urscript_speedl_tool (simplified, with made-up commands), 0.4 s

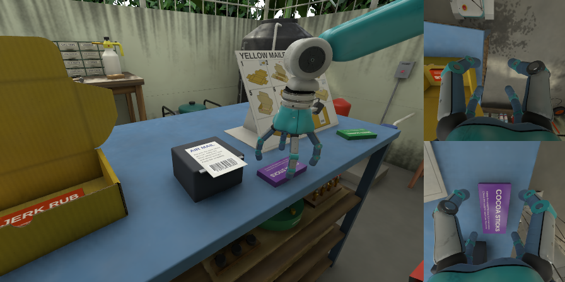R 172 229 378, 0 100 1, -19 1 -98, 105, tips 0 -60 124, 59 0 123, 0 59 123, -58 0 123. L -380 92 24, 0 100 -1, -8 -1 -100, 64, tips 0 39 123, 39 0 123, 0 -39 123, -38 0 123. Base. Head -40 26. Camera 270, 0 44 90, 100 0 0

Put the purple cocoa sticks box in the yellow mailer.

right: speedl(in_tool([0.003, -0.003, 0.047, -0.01, 0.00, 0.00]), a=5)
right: rq_move(95)
right: set_thumb([0.000, 0.020, -0.001])
right: set_index([-0.035, 0.000, 0.000])
right: set_middle([0.000, -0.035, 0.000])
right: set_ring([0.035, 0.000, 0.000])
left: speedl(in_tool([0.000, 0.000, 0.000, 0.00, 0.00, 0.00]), a=5)
left: rq_move(125)
left: set_thumb([0.000, 0.000, 0.000])
left: set_index([0.000, 0.000, 0.000])
left: set_middle([0.000, 0.000, 0.000])
left: set_ring([0.000, 0.000, 0.000])
set_base([0.000, 0.000, 0.000])
set_head([0.00, 0.00])
